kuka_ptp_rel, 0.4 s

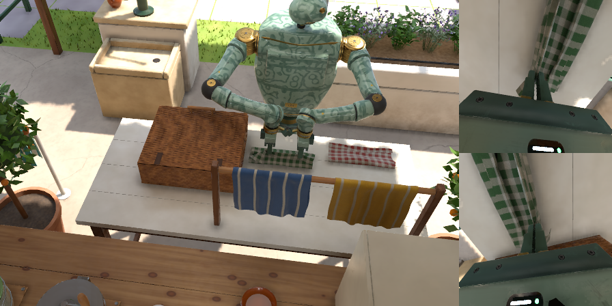R joints 82 27 -91 103 -139 101 136, 447 -81 83, 7 1 -100, 100 0 7, 2. L joints 84 22 -93 100 104 -100 20, 450 57 81, 7 -1 -100, -100 -1 -7, 7. Torso joints 360. Base. Camera 1771 -70 1474, -67 -10 -73, -14 99 0

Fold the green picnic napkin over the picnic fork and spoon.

R: PTP_REL {A1 -0.71, A2 1.94, A3 -0.89, A4 9.09, A5 -3.87, A6 1.57, A7 6.56}
R: GRIP(5.0)
L: PTP_REL {A1 0.78, A2 1.53, A3 -2.31, A4 9.10, A5 -2.18, A6 -0.42, A7 8.26}
L: GRIP(7.1)
